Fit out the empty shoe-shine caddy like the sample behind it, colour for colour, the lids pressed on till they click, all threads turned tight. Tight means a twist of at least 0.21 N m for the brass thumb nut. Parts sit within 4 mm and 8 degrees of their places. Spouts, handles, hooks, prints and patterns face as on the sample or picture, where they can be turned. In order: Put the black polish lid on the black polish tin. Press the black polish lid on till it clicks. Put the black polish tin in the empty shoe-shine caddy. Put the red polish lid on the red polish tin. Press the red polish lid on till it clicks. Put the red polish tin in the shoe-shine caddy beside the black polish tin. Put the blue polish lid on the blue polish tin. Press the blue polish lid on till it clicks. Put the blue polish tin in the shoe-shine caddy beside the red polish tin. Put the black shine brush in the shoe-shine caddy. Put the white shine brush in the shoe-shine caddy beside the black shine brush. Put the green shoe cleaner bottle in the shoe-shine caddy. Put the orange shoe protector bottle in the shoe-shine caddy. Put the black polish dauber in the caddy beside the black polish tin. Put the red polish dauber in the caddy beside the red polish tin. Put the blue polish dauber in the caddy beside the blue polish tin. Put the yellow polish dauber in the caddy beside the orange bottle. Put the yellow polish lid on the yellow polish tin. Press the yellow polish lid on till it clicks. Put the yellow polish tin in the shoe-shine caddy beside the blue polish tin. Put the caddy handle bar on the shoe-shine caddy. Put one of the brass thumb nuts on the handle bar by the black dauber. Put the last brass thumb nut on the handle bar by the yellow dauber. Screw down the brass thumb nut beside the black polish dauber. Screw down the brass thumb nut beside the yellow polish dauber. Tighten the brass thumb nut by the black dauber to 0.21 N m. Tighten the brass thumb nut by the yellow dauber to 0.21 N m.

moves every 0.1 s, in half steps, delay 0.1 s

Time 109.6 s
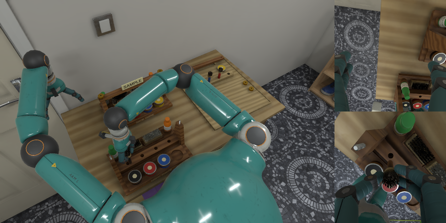C552 R464695348500600500516500599016t500482645i512515646m488516646e516642401 L395675392499600500582500558126t500575645i512426647m488426647e413639323

R485524504
R493528501
R497532500
R500532500
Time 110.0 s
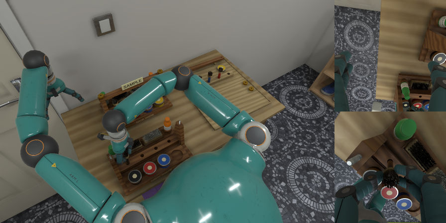C552 R461700349499600501516500599016t500482645i512515646m488516646e515645400 L395675392499600500582500558126t500575645i512426647m488426647e413639323

R500530500
R500524500
R500514500
hold
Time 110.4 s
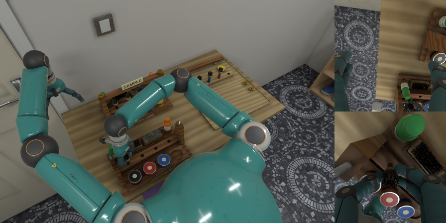C552 R461706349499600501516500599016t500482645i512515646m488516646e515648401 L395675392499600500582500558126t500575645i512426647m488426647e413639323

hold
Rt500505498i500495498m500497499
R500498500t500501500i500499500m500499500
Rt500498500i500501500m500502500
R501494502t500497500i500503500m500503500
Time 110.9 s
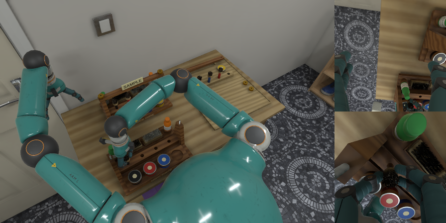C552 R461706349499600501516500599018t500480646i512515647m488516646e514648401 L395675392499600500582500558126t500575645i512426647m488426647e413639323

R503478503t500497500i500504500m500504500
R508458509t500493500i500510500m500508500
R526444533t500495500
R546442558i500506500
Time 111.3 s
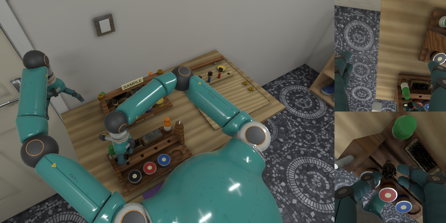C552 R462700351499600501516500599030t500475646i512522647m488522646e516646402 L395675392500600500582500558126t500575645i512426647m488426647e413639323

R566460581
R576480593500502500500
R580494598m500501500
R581500599e612506558
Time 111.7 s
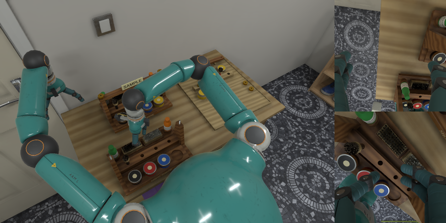C552 R477693368498600501517500599035t500473646i512526647m488525646e532643413 L395675392500600500582500558126t500575645i512426647m488426647e413639323

R581502599499502498500e617506548
R581500599
R581500599
R581502599502502499500
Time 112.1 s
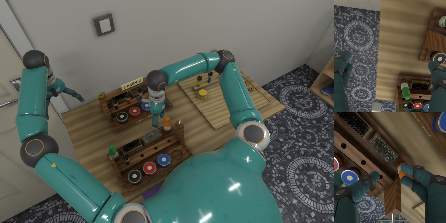C552 R494693389498600500518500598035t500473646i512526647m488526646e557645424 L395675392500600500582500558126t500575645i512426647m488426647e413639323

R581502599
R581502599500502497500
R580502598500502497500e603502489
R580502598e597496481
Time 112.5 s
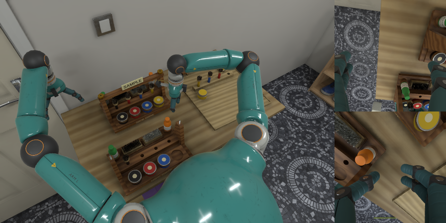C552 R512693410498600500519500598035t500473646i512526647m488526646e582648425 L395675392500600500582500558126t500575645i512426647m488426647e413639323

R583502598502504499500e588500478
R583500598e580498474
R583502598499502498500
R581502599499502498500
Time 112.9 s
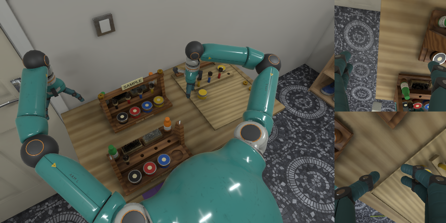C552 R528694428498600501521500598035t500473646i512526647m488526646e602647420 L395675392499600500582500558126t500575645i512426647m488426647e413639323

R580502598
R580502598502502499500
R581502596
R583500598502502499500
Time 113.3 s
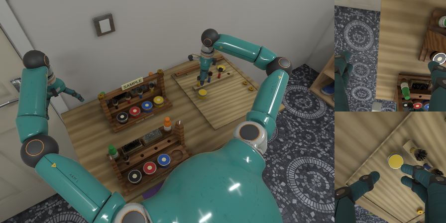C552 R547694452499600500523501597035t500473646i512526647m488526646e611648416 L395675392500600500582500558126t500575645i512426647m488426647e413639323

R581502599
R578504596
R575508589500500497500e482500510
R568510581500502497500e476502512
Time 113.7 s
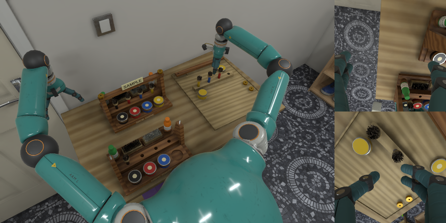C552 R565695473499600500524501597035t500473646i512526647m488526646e612649416 L395675392499600500582500558126t500575645i512426647m488426647e413639323

R548514559
R528520536
R511514517
hold
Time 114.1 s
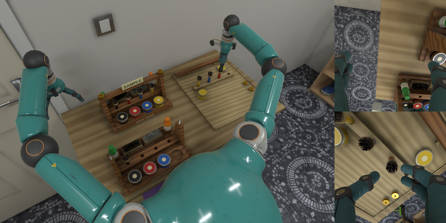C552 R574697484499600500525501597035t500473646i512526647m488526646e608650418 L395675392499600500582500558126t500575645i512426647m488426647e413639323

R498500501
hold
R498502501
R500516500
R500530500
